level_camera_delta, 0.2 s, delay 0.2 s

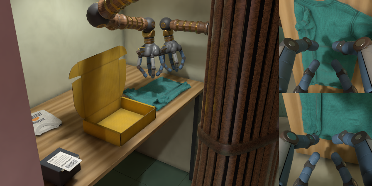R 220 717 1853, 22 97 -15, -16 18 97, 46, tips 0 -32 179, 33 0 179, 0 33 179, -32 0 179. L 63 683 1673, 7 98 -16, -99 4 -17, 48, tips 0 34 179, 34 0 179, 0 -34 179, -33 0 179. Base. Camera 829, 0 43 90, 100 1 0

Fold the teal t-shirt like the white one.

R478498518507500509500t500500500i500500500m500500500r499500500 L470498522507499504501t500500500i500500500m500500500r500500500 B500500500
